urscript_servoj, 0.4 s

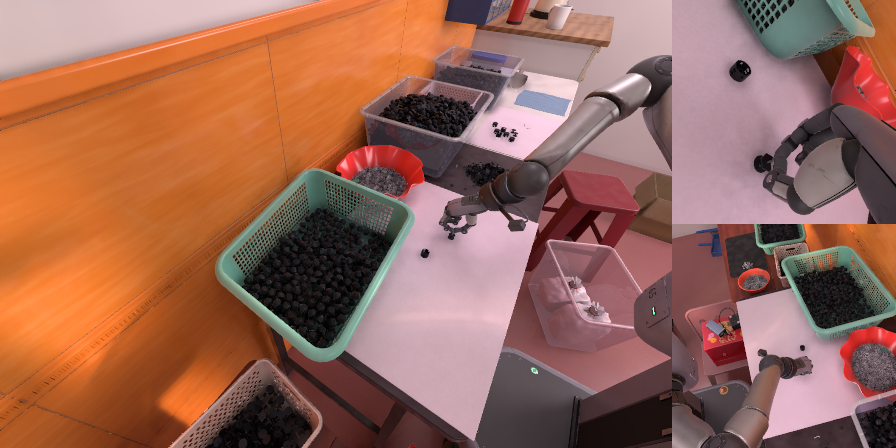R joints 131 43 40 128 60 44 -98, 458 -75 20, 0 0 -100, 97 26 0, 0, tips 15 33 90, 16 42 91, 5 37 57, -8 35 51. Torso joints 562. Camera 410 498 556, 40 -58 -71, -82 -57 0
servoj([2.2895, 0.7533, 0.7047, 2.2344, 1.0431, 0.7628, -1.7181])
rq_move(255)
set_thumb([0.015, 0.033, 0.090])
set_index([0.016, 0.042, 0.091])
set_middle([0.005, 0.037, 0.057])
set_ring([-0.008, 0.035, 0.051])
set_torso([0.562])

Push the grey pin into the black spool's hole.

servoj([2.2586, 0.7460, 0.7001, 2.2290, 1.0020, 0.7591, -1.6905])
set_thumb([0.017, 0.043, 0.084])
set_index([0.018, 0.034, 0.085])
set_middle([0.005, 0.037, 0.055])
set_ring([-0.008, 0.035, 0.049])
